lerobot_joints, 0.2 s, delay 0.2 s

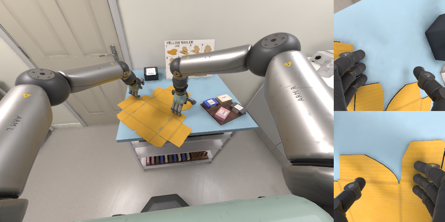R joints 109 15 -124 81 -67 11 17, 637 -153 30, 15 -14 -98, -72 66 -21, 79, tips 0 -49 145, 23 47 146, 0 47 147, -23 47 146. L joints 98 13 -119 55 -41 -2 -78, 839 124 47, 60 -9 -80, 62 -57 53, 79, tips 0 49 145, 23 -47 147, 0 -47 147, -23 -45 147. Torso joints 684. Base. Head -6 47. Camera 135 -8 550, 68 -7 -73, -10 -99 0
{"right_j1.pos": 109.2, "right_j2.pos": 14.9, "right_j3.pos": -124.5, "right_j4.pos": 81.2, "right_j5.pos": -67.5, "right_j6.pos": 11.2, "right_j7.pos": 17.3, "right_grip.pos": 62, "right_thumb_x.pos": 0.0, "right_thumb_y.pos": -49.3, "right_thumb_z.pos": 144.9, "right_index_x.pos": 23.0, "right_index_y.pos": 47.2, "right_index_z.pos": 146.4, "right_middle_x.pos": 0.0, "right_middle_y.pos": 46.9, "right_middle_z.pos": 146.5, "right_ring_x.pos": -23.0, "right_ring_y.pos": 46.9, "right_ring_z.pos": 146.5, "left_j1.pos": 97.7, "left_j2.pos": 13.4, "left_j3.pos": -119.4, "left_j4.pos": 54.9, "left_j5.pos": -41.1, "left_j6.pos": -1.8, "left_j7.pos": -78.1, "left_grip.pos": 62, "left_thumb_x.pos": 0.0, "left_thumb_y.pos": 49.4, "left_thumb_z.pos": 144.7, "left_index_x.pos": 23.0, "left_index_y.pos": -47.0, "left_index_z.pos": 146.9, "left_middle_x.pos": 0.0, "left_middle_y.pos": -47.0, "left_middle_z.pos": 146.9, "left_ring_x.pos": -23.0, "left_ring_y.pos": -45.2, "left_ring_z.pos": 146.5, "t1.pos": 684.1, "forward.pos": 0.0, "left.pos": 0.0, "turn_left.pos": 0.0, "pan.pos": -5.8, "tilt.pos": 46.9}

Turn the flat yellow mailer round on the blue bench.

{"right_j1.pos": 109.6, "right_j2.pos": 15.0, "right_j3.pos": -125.2, "right_j4.pos": 81.8, "right_j5.pos": -65.5, "right_j6.pos": 10.8, "right_j7.pos": 11.3, "right_grip.pos": 64, "right_thumb_x.pos": 0.0, "right_thumb_y.pos": -49.7, "right_thumb_z.pos": 144.4, "right_index_x.pos": 23.0, "right_index_y.pos": 47.5, "right_index_z.pos": 146.4, "right_middle_x.pos": 0.0, "right_middle_y.pos": 48.0, "right_middle_z.pos": 147.3, "right_ring_x.pos": -23.0, "right_ring_y.pos": 48.0, "right_ring_z.pos": 147.3, "left_j1.pos": 99.6, "left_j2.pos": 18.1, "left_j3.pos": -117.8, "left_j4.pos": 63.4, "left_j5.pos": -47.2, "left_j6.pos": -4.4, "left_j7.pos": -72.1, "left_grip.pos": 63, "left_thumb_x.pos": 0.0, "left_thumb_y.pos": 49.6, "left_thumb_z.pos": 144.7, "left_index_x.pos": 23.0, "left_index_y.pos": -47.4, "left_index_z.pos": 146.9, "left_middle_x.pos": 0.0, "left_middle_y.pos": -47.4, "left_middle_z.pos": 146.9, "left_ring_x.pos": -23.0, "left_ring_y.pos": -50.7, "left_ring_z.pos": 146.5, "t1.pos": 683.7, "forward.pos": 0.0, "left.pos": 0.0, "turn_left.pos": 0.0, "pan.pos": -5.8, "tilt.pos": 46.9}
